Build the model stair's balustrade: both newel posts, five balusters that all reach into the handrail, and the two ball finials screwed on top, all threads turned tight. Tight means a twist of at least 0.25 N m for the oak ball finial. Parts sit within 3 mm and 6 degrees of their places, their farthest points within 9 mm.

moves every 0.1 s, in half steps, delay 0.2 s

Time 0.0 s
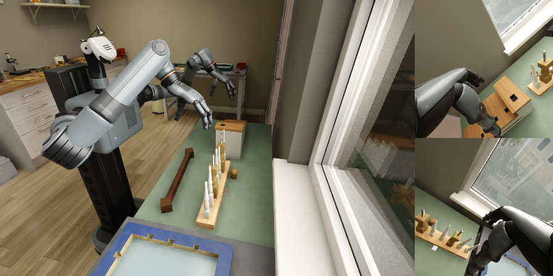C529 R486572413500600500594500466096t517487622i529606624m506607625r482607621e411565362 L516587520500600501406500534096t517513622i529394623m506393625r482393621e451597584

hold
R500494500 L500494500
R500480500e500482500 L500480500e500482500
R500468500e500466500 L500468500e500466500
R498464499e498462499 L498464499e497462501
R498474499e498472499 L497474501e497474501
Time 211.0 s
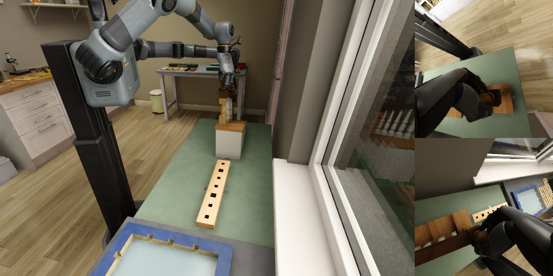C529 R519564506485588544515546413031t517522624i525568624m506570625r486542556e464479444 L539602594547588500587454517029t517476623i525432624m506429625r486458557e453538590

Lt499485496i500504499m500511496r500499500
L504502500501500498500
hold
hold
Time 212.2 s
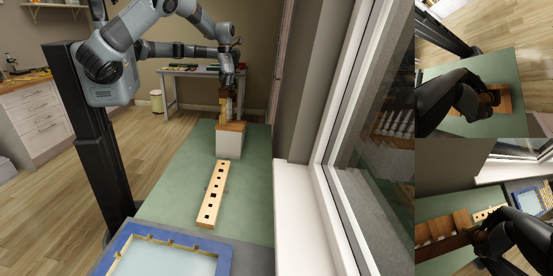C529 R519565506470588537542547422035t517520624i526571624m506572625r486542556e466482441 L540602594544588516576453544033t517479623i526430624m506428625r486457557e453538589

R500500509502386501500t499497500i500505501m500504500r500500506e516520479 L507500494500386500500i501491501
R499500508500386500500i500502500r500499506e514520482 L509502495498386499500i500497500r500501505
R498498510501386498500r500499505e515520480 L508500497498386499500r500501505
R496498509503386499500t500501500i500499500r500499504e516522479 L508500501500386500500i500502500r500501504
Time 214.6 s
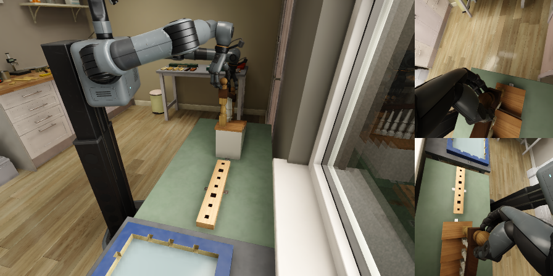C529 R519565506527588539437547438045t517516624i526577625m506578625r487540566e480509427 L540602594528588462563453438045t517484623i526423625m506422625r487460567e452541589

L500500500
R498500499 L501500498500500500500
L501500498
hold
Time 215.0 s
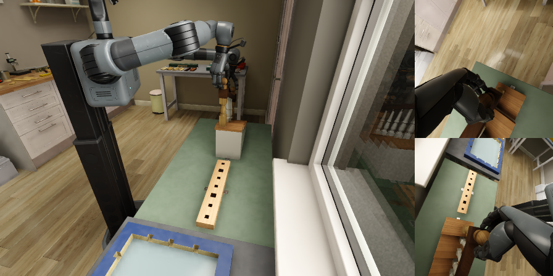C529 R519565506523588541443547432045t517516624i526577625m506578625r487540566e480510427 L540602595532588464569453445045t517484623i526423625m506422625r487460567e452541589

hold
R500500500498502499500t500505500i499494500m500495500 L502498501t500495500i500505500m500505500
R501498498498504499500 L503498499499502502500
Rt500505500i499494500m500495500 L503500499t500495500i500505500m500505500
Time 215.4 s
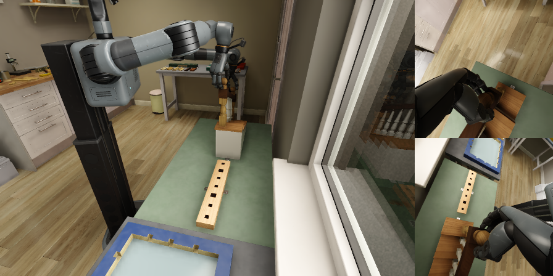C529 R519565506524588541443547433043t517517624i526576625m506577625r487540566e480510427 L540602594532588464569453445044t517483623i526424625m506423625r487460567e453541589

Rt500505500i499494500m500495500 L500500500500502500500t500496500i500505500m500505500
R498500499t500505500i499494500m500495500 L500500500t500497500i500505500m500505500
Rt500499500i500499500m500495500 L500500500500502500500t500500501i500500499m500506500
R500500500500502500500t501506499i500496499m500498499 L500500500500504500500t501492498i500504499m500504498r500500499
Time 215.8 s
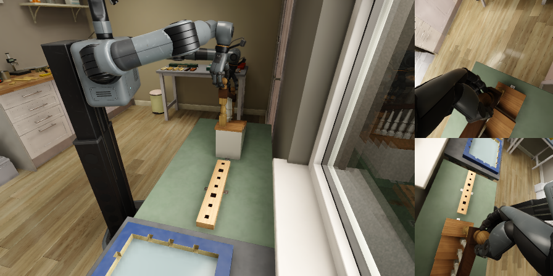C529 R519565506525588540442546433032t516521624i526569625m506571625r487540566e480509427 L540602594531588464568453444033t517479624i526429625m506429625r487460567e453541588

R500500500500506500500t502517496i499492497m500494497r500500498 L501500498500506500500t501481495i499508498m500507496r500500497
R497500501500522500500t502526493i499488497m500490496r500500497 L502500501500522500500t501484496i499507499m500507497
R497500503500542500500t502520495i499492498m500491497 L504500502500544500500t501485497i499507499m500509497r500500497
R496500505500574500500t502522494i499490497m500490496r500500497e497486503 L506500502501574498500t501484496i499509498m500511496r500500497
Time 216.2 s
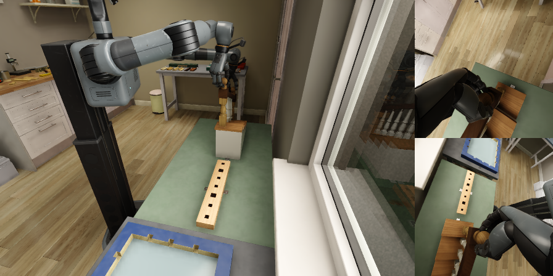C529 R519565506527588538437546438030t516522624i525567624m506570625r487540565e480509427 L540602594527588462564454439030t517477623i526431624m506429625r487460565e454541588

R494502508501602498500t503524493i499489497m500488496r500500497 L510500502501600498500t501481495i499510498m500512496r500500497
R496500509501614498500t503525493i499488497 L511500500500614500500t501479495r500500497e497488501
R498502510502616501500t503526492m500487495r500500497 L510500498498616499500t501478494m500513496r500500497e498488504
R500502509502618501500 L511500496498618499500t501485496i500506498m500510496e494494504
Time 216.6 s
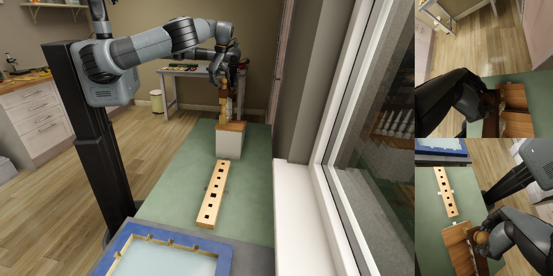C529 R518565506546588507411546500030t516523624i525567625m506570625r487540561e480507428 L541602594492589454502454411029t517476623i525432624m506429625r487459561e454539588

R502502510501618498500r500501497 L509502495498616499500t501484496i499507498m500511496r500499497e497498503
R505502509501616498500 L507502494498616499500t501485496m500510496e497498503
R508502508500616500500 L505500493498618499500e497498503
R508502506498616499500t504526492r500501499 L501500492500618500500r500499499e496498505
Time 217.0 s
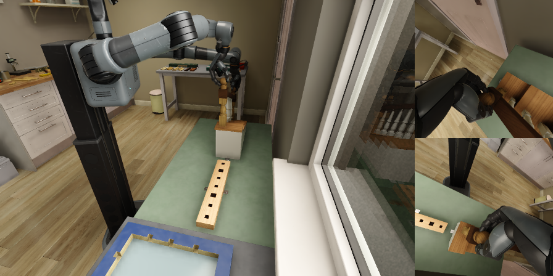C529 R518565507538588473436546561029t516523623i525567625m506571625r487541558e478503428 L541602594462588472440454435029t517476623i525432624m506430625r487459558e454538588

R509502504498616499500 L500502491500616500500e498500504
R508502501498616499500 L498502490500616500500e501500503
R511502500498618499500 L497502492499616502500
R512502498498618499500e486468513 L494502493499616502500t501482495i499508498m500510496r500499500
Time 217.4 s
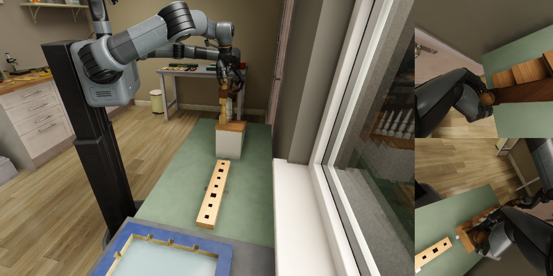C529 R518565507499588453515546587029t516523624i525568625m506571625r487542557e476497430 L541602593456588516412454514029t517476623i525432624m506430624r486458557e453538589

R511504496498616499500e484466517 L492502494500616500500t501480495i499509498m500511496
R507504494497616501500e484468517 L491502496502618501500t501477493i499510497m500513495
R505504493497616503500e483472519 L490502498502618501500
R504504491497616503500e482474521 L491502500501616503500t501475493i499513497m500515495
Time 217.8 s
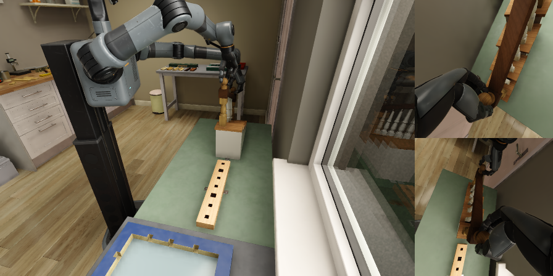C529 R519564507468589467571546553029t516523623i525568625m506571625r487542557e473490433 L541602593479588542446454570029t517476623i525432624m506430624r486457557e453538590

R502504490497614503500e483478519 L490502502501612503500
R500504491497592503500e488484517 L492502503502592501500
R497504492498566504500e492488514 L496502505502564501500
R496504494498536504500 L498502504504534502500
